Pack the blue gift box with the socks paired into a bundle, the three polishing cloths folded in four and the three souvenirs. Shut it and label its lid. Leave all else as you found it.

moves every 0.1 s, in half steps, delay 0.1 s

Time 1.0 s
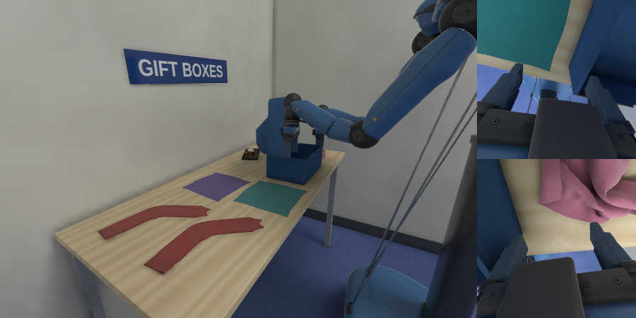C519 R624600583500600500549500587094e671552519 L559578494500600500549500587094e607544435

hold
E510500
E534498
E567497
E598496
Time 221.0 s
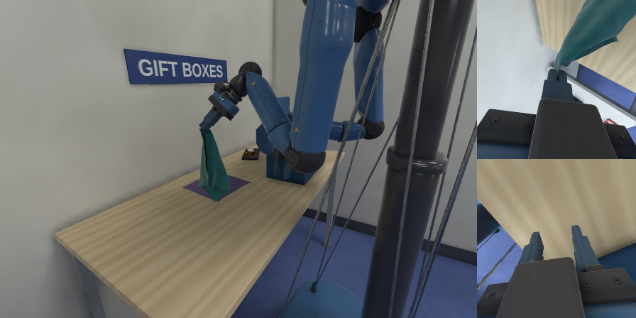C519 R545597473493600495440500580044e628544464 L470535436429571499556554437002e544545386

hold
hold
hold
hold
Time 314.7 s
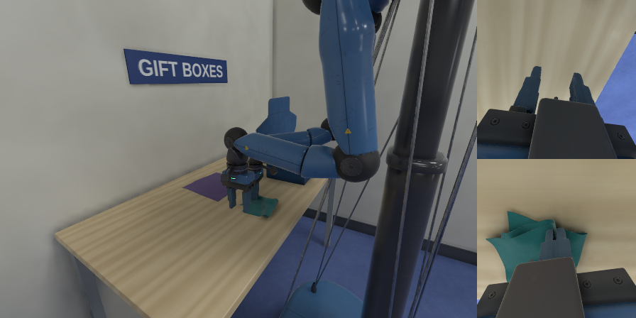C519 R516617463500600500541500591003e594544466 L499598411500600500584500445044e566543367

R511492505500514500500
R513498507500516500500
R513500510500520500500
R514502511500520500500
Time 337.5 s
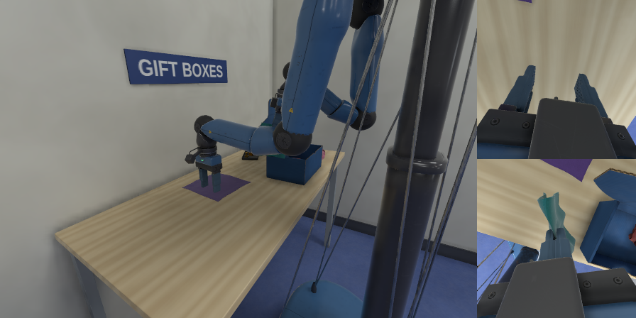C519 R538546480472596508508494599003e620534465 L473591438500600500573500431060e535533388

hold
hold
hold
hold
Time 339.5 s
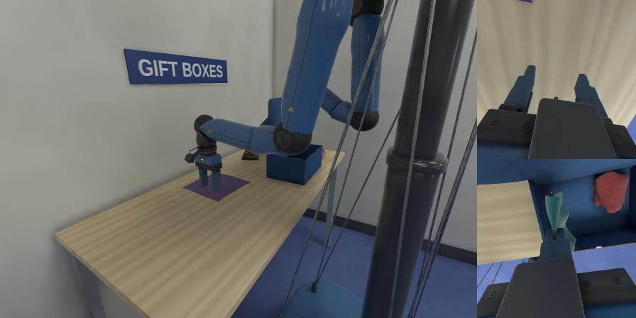C519 R566555524481597514556499583003e617534457 L473591438500600500573500431060e535533388

R515518528498500496500
R503528511490498499500
R497542506484498499500
R494554503483500500500
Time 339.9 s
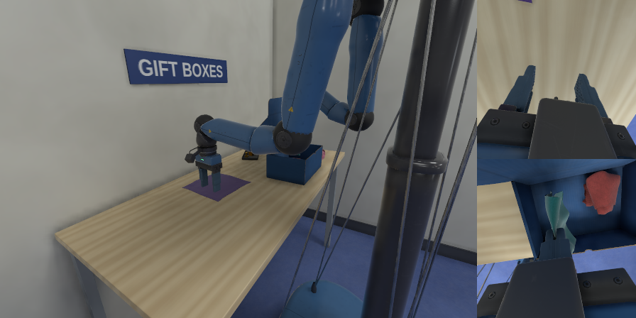C519 R568560529483598510555501583003e614535460 L473591438500600500573500431060e535533388

R493560504483500500500
R492560506483498500500
R492550503483498500500
R494538500484500502500
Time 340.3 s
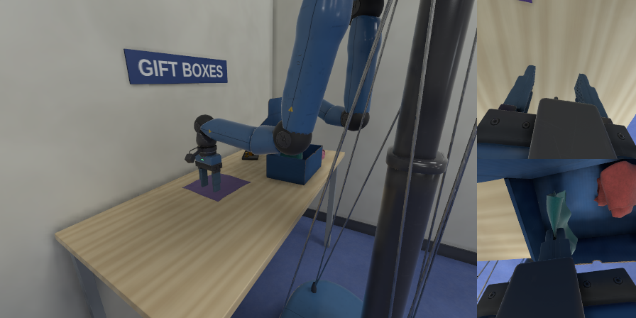C519 R566573530483599496554512583003e612535463 L473591438500600500573500431060e535533388

R497520500
R500506500497500500500
hold
hold
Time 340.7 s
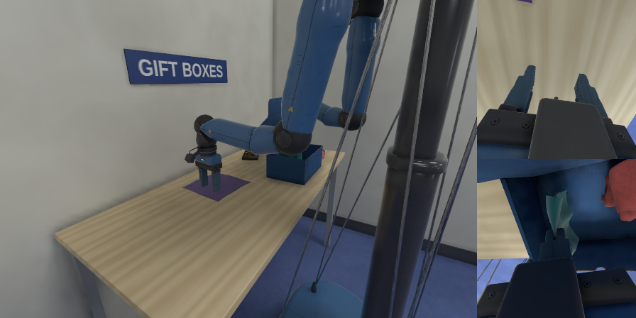C519 R566577530483598491554517582003e611535466 L473591438500600500573500431060e535533389

hold
hold
hold
hold
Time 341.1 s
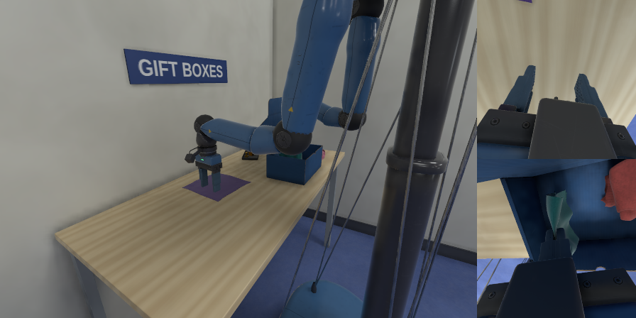C519 R566577530483598491554517582003e611535466 L473591438500600500573500431060e535533388

hold
hold
R494508492492500503500
R488518483485500507500
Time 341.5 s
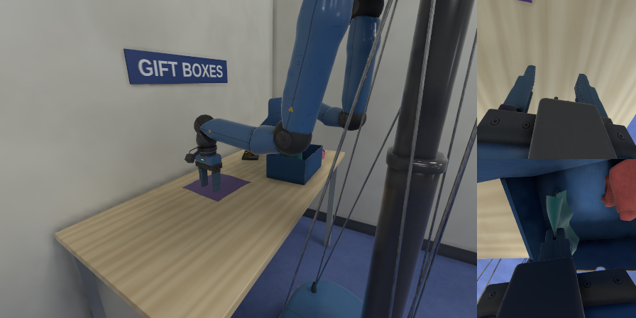C519 R566577530483598490554518582003e611535466 L473591438500600500573500431060e535533389

R484522482482500510500
R484524479482498510500
R484526479480498509500
R484528479480500509500
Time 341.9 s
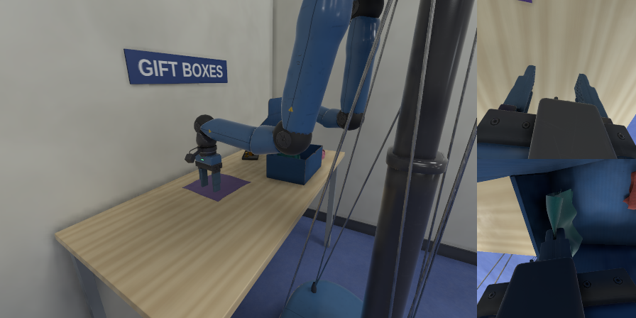C519 R563582526477595478552531580003e610535467 L473591438500600500573500431060e535533388

R484526479482500510500
R485522481483498509500
R487516482483498509500
R490512485483500509500
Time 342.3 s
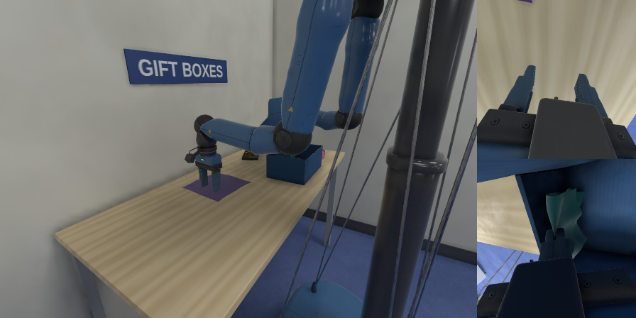C519 R559588521470588464548547574003e609535469 L473591438500600500573500431060e535533388

R496506493489500506500
R499502499
hold
hold
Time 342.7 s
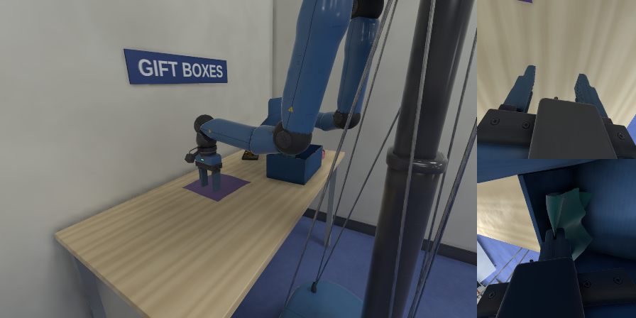C519 R558589520467585458546553571003e608535471 L473591438500600500573500431060e535533388

hold
hold
hold
hold
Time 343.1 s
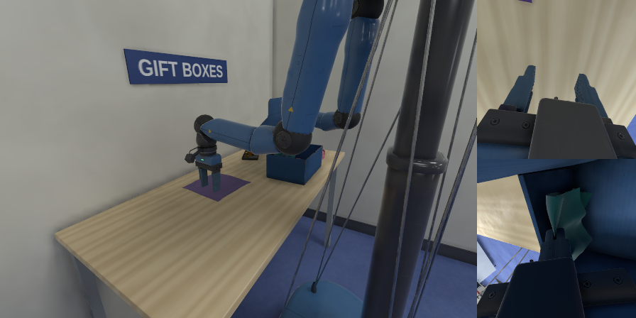C519 R558589520467585458546553571003e608535471 L473591438500600500573500431060e535533388

hold
hold
R501504501499500499500
R501512501
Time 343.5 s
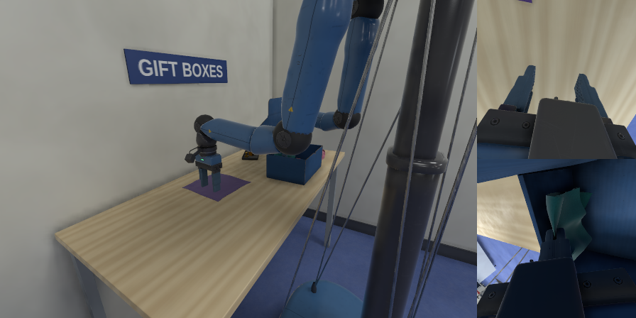C519 R558589520467585458546553571003e608535471 L473591438500600500573500431060e535533389

R502514504499498499500
R503514506
R509512514499500499500
R515510522
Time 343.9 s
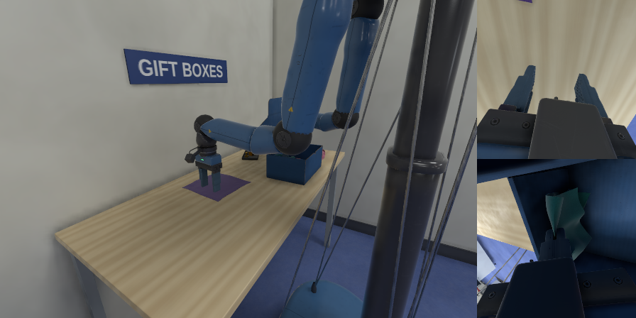C519 R558593521469585457546553571003e608535473 L473591438500600500573500431060e535533388

R518508531500500497500
R521510533
R522514535499500499500
R522520535
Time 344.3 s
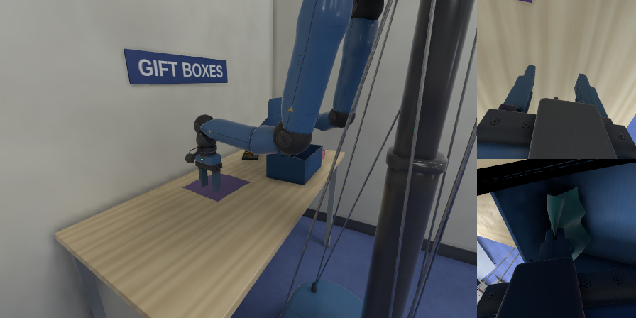C519 R563595528470585456547553571003e606534478 L473591438500600500573500431060e535533388

R521526533
R521530531
R519532529
R516534529
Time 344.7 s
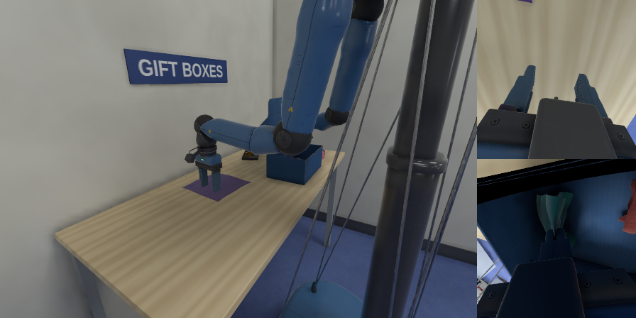C519 R567601535470584456547554570003e605533485 L473591438500600500573500431060e535533388

R516534526
R515534525
R513534521
R512530517
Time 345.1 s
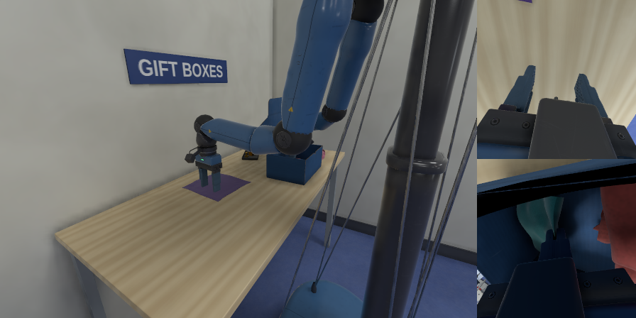C519 R570609541470584456547553570003e604531493 L473591438500600500573500431060e535533388

R509526514
R506522511
R504512504
hold
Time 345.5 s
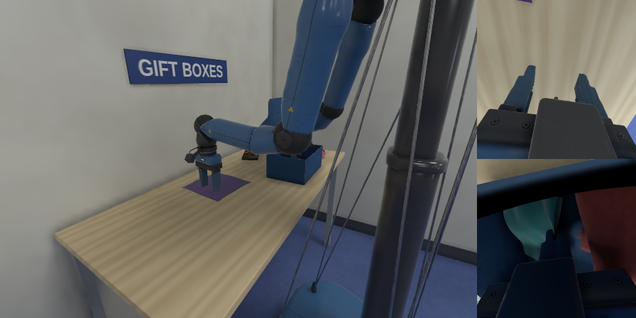C519 R572615543470585456547553570003e604529499 L473591438500600500573500431060e535533388

hold
hold
hold
R501498501500500500510
R503498503500500500516
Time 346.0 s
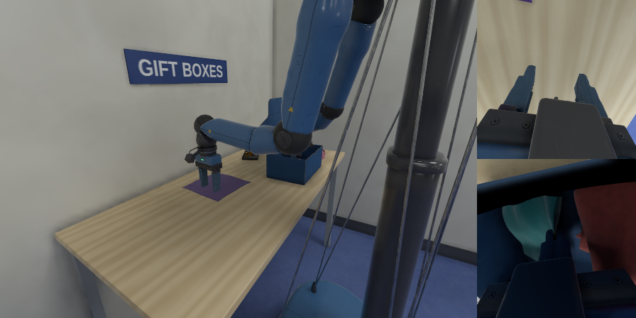C519 R572614543470585456547553570003e604528499 L473591438500600500573500431060e535533389

R503496503
R503494506500500500523
R504492507
R504490507500500500503
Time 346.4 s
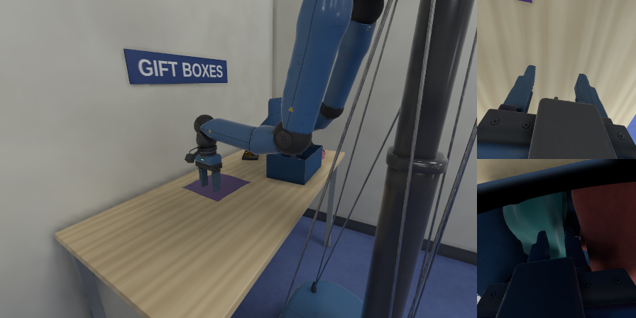C519 R573614545470585456547553570026e604528500 L473591438500600500573500431060e535533389

R507484510506500497500
R509478511510500493500
R509468511511500491500
R510458512514500491505
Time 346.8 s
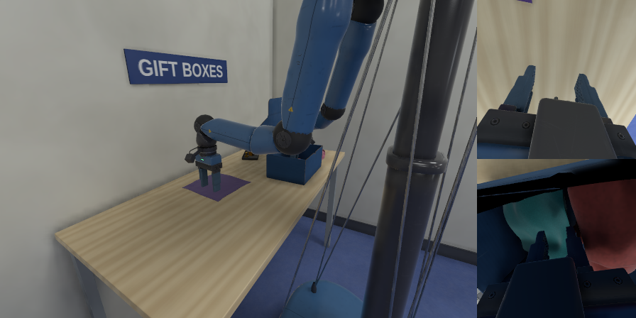C519 R575610547473588461549548573029e605529497 L473591438500600500573500431060e535533389

R510454510514500491500
R509452505513500493500
R507448504515500493500
R507444501520500494503
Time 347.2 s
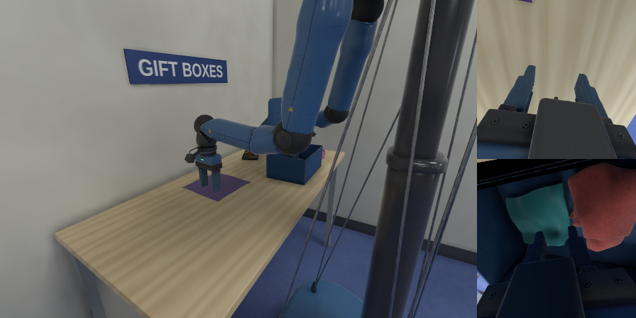C519 R577599549479593471552536577034e606532490 L473591438500600500573500431060e535533389

R507436498521500492500
R508432497521502492500
R510432496522502494500
R510436496522500494503
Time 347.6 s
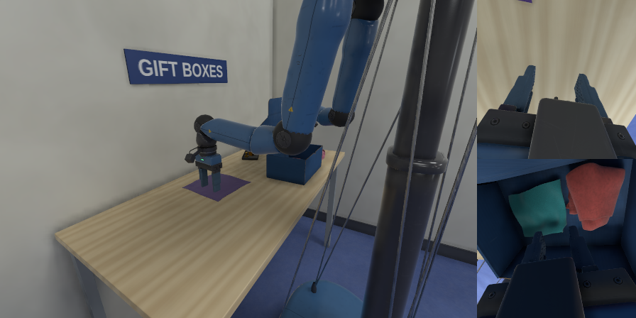C519 R579585549484598487554520582037e607534480 L473591438500600500573500431060e535533389

R508444497521500492500
R507456498520502494500
R503476500513500495500
R501494501504500498500
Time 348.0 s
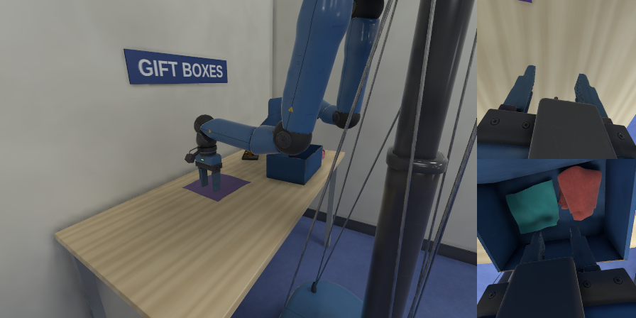C519 R580574548488599501555506583040e609535473 L473591438500600500573500431060e535533389

hold
hold
hold
R500510500e500510500 L500510500e501510499
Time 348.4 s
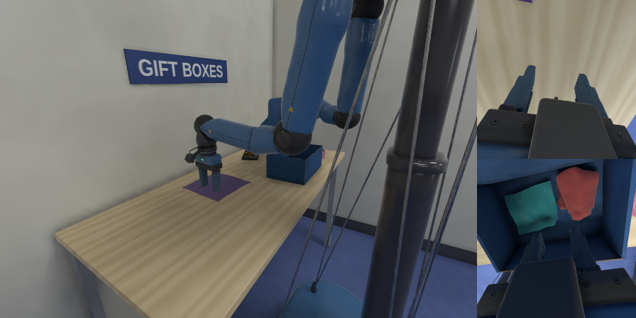C519 R580574548489599503555504583040e609535472 L473591438500600500573500431060e535533389

R499526499e500526500 L500526500e501526499
R499538499e500538500 L500540500e501538499
R500542500e500542500 L500542500e501542499
R500538500e500542500 L500538500e501542499
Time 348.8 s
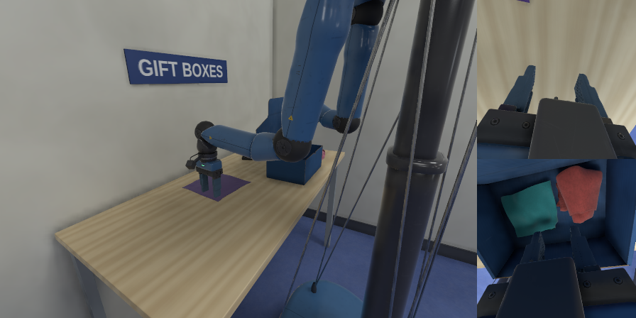C519 R580580548489599503555504583040e609539472 L473598438500600500573500431060e535538389

R500524500e500530500 L500524500e501530499
hold
hold
R501500499
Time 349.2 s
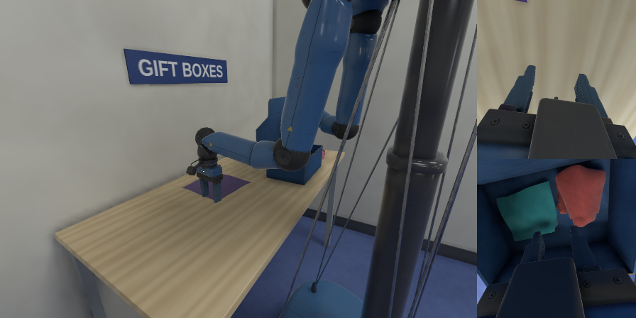C519 R580584548489599503555504583040e609546472 L473602438500600500573500431060e535544388

hold
hold
R494494486501496499500 L501506525501482501503
R488488469500492497500 L500512552501466501507
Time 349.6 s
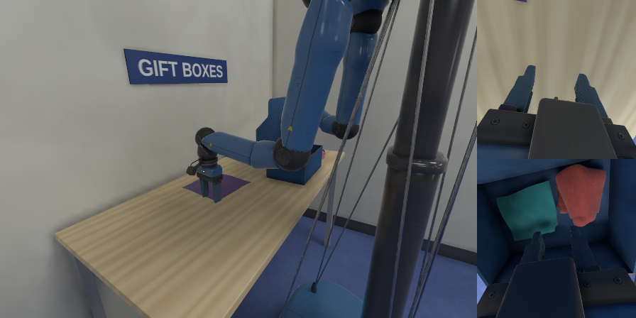C519 R580584548489599503555504583040e609546472 L473602438500600500574500433060e535544389

R485484461500490497500 L500516569500462500500
R485482458501492499503 L501516578500462500509
R485482455501492499500 L502516582500462500500
R483480454500490497500 L501518583500462500503
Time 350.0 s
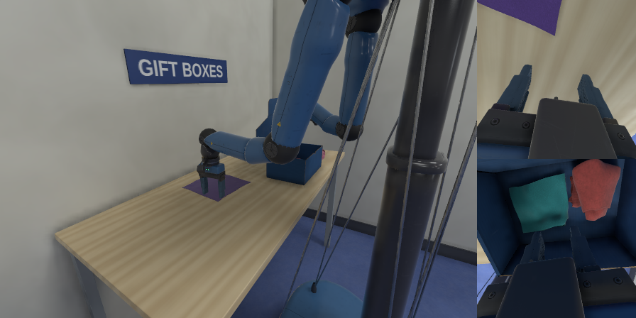C519 R577581539491600503550502587040e610546467 L473606454500600500590500457070e530542396

R482482452500490497500 L501518583503462500500
R480486451500492497500 L502518579503462500504
R479490452501492499500 L500518569500462500500
R479492452503490500500 L500518558500462500503
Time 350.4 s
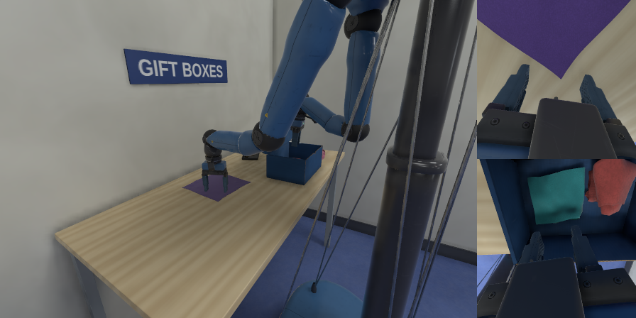C519 R573577528493600504544500590043e613546462 L473610472500600500599500485077e523536409

R476496452503480500500 L501518542501462501500
R475500451501472499500 L501520528501466501500
R475502451500468497500 L499520513501480501500
R475504451500468497500 L500520503
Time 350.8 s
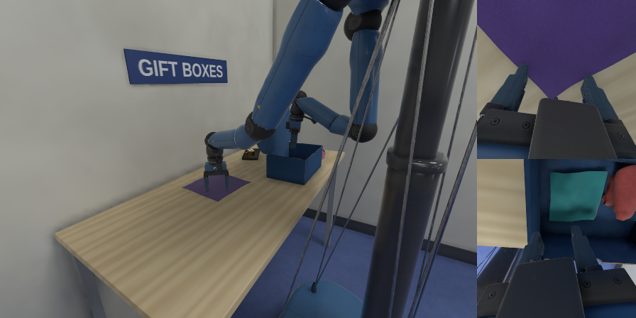C519 R567576518494600504528497596043e618545457 L473615480499600500599501511080e519530419

R473504450499468499500 L501522499501498499500
R473506450499468499500 L500520500
R473506450499468499500 L499514499
R473506450498468496500 L500508500
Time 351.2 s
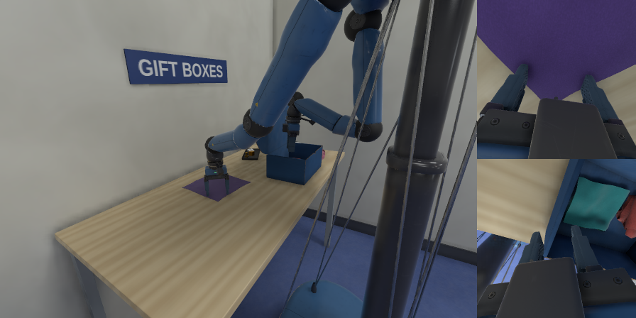C519 R561578507495600503504497600043e622544456 L473619480500600500599500513080e517528421

R473508450498468496500
R473508450497468494500 L500504497
R472508451496466496500 L504504487500502500500
R473508453497466497500 L509504476500504500500
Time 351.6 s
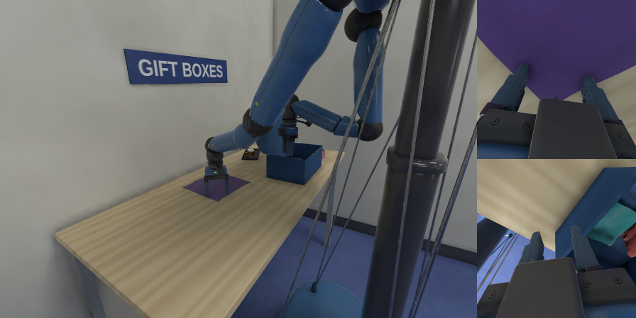C519 R556579496498600501479499598043e624544459 L473619480500600501599500513080e517528422

R475510454499468499500 L515504464
R476510455499468499500 L515504459499504501500
R475510457499466499500 L517504456499506501500
R474512461500466500500 L517506453499506499500
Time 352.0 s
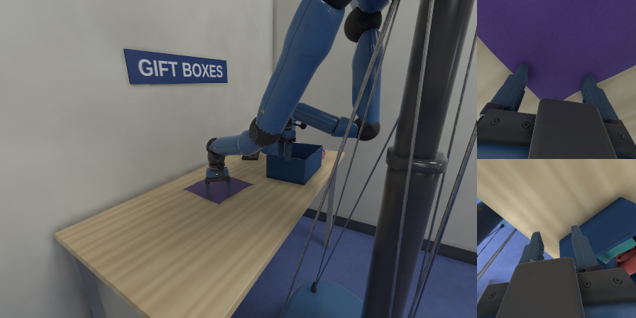C519 R550582486500600500455500589043e623545462 L476619473499600501599501510080e521534414

R468514464500464500500 L517506450499506499500
R464516468499464501500 L520504447
R460518473499464501500 L523504444499506501500
R457520473500464500500 L521506443500508500500
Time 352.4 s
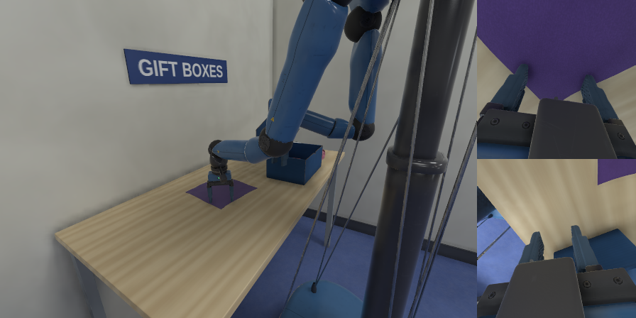C519 R543585478500600500432500573043e620545465 L479619463500600501600500507080e528539404

R457520473500464500500 L521506440499506499500
R456520477499464501500 L523506439497506500500
R454520479499464501500 L523504439499508501500
R456520480500464500500 L524506437
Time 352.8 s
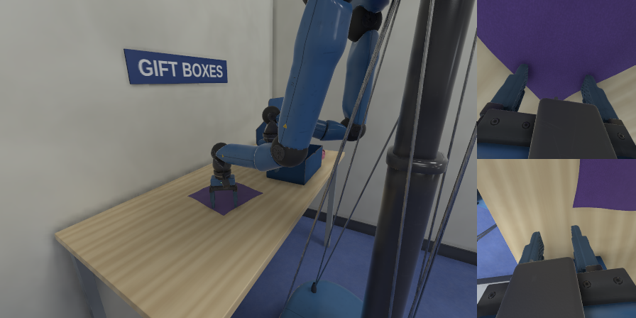C519 R533590473500600500414500552043e612546466 L484619451500600501600500502080e535543394

R456518480500464500500 L524506437499506499500
R454516481500464500500 L524506437497508500500
R454514481499466501500 L523506439499508501500
R456514483499466501500 L524506440500508500500
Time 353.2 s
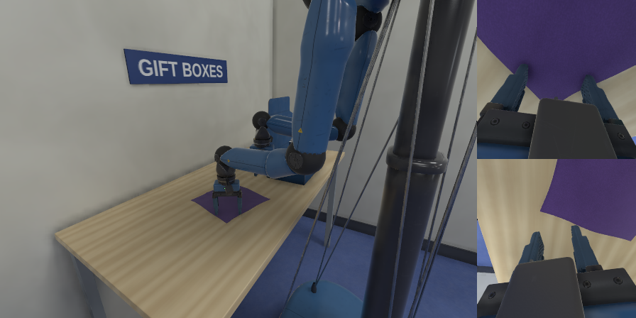C519 R523594469500600500403500526043e603545467 L488619438500600501600501497080e543545384

R453514483497466500500 L524506440499506499500
R449512484497466500500 L523504441497506500500
R447512486499466501500 L521504443499506501500
R449512487499466501500 L521504446499506501500
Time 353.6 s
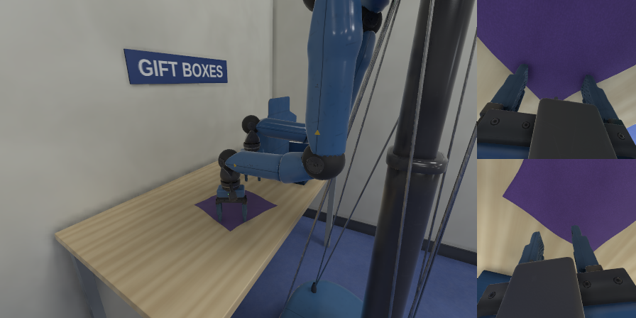C519 R512597465501600498400501500043e593544466 L492619426500600501600500492080e551546376

R450510489500466500500 L521506449497506500500
R452510490500466500500 L519506451499506499500
R454510490497468500500 L517504456
R459508491497468500500 L517504459499504501500
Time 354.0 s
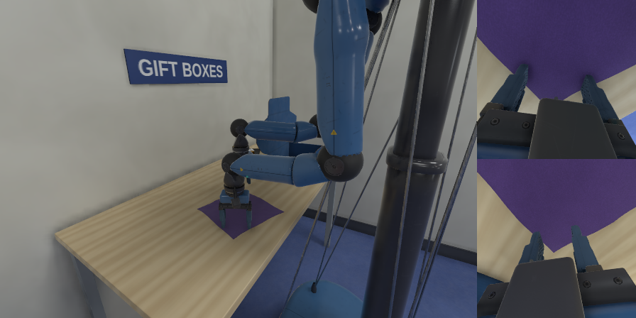C519 R501600463501600498403501474043e582541466 L496619416500600501599500489080e559545371

R466506492499466501500 L513506463499504501500
R473504494499468501500 L513506469500504500500
R484502496499480501500 L508504480
hold
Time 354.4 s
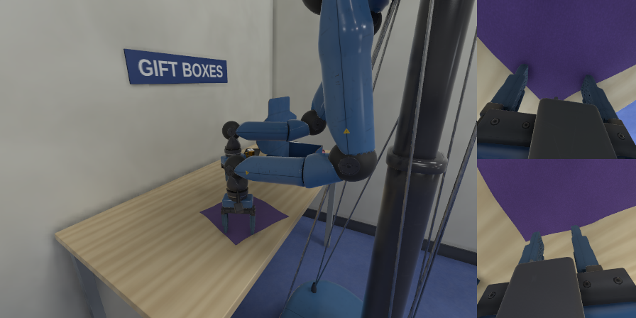C519 R494601462502600497412500452043e574538466 L499619409500600501599500486080e565544368

hold
L503504497
L503502497497502500495
R496504499500498500500 L503492497
R490510496 L503480497500498500490
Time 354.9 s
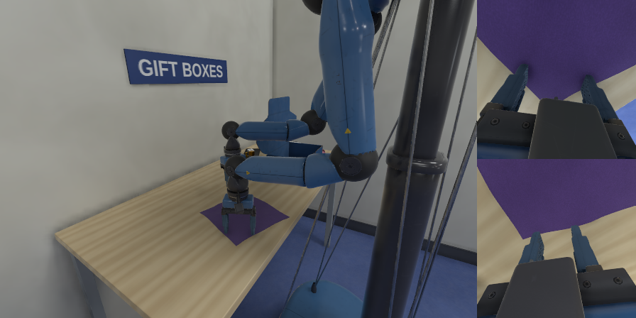C519 R494601461501600497413500451043e573538466 L499619409500600500599500486080e565544368

R487512493500496500500 L506476500501484501500
R487512493500494500500 L510482504501472501495
R486514495500494500500 L516486507501468501500
R486514495500496500500 L523488508501466499495
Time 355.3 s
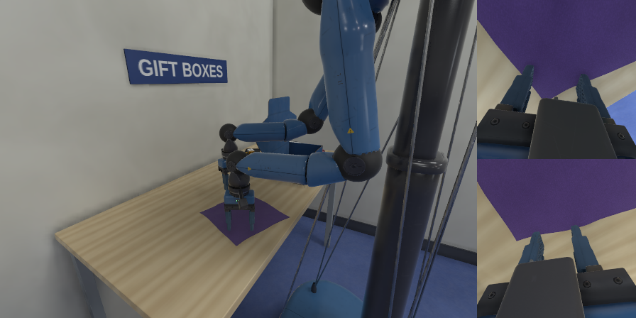C519 R492604460502600497414500448043e570536465 L500615409499600501600501497065e567543366

R486514495500496500500 L530490509501466499500
R486514495500496500500 L533492512501466501495
R484514493500494500500 L536492512501466501500
R487514493500494500500 L536492512503466500494
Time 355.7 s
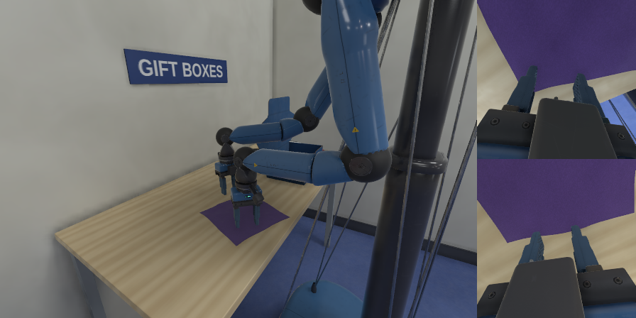C519 R488607459502600497416500446043e566534465 L506613411499600501597501523055e569542362

R486512495501496501500 L534494510503466500500
R489512495501496501500 L530496512503466500495
R490508496499494501500 L524496509501468499500
R491506497 L520496505501470499500
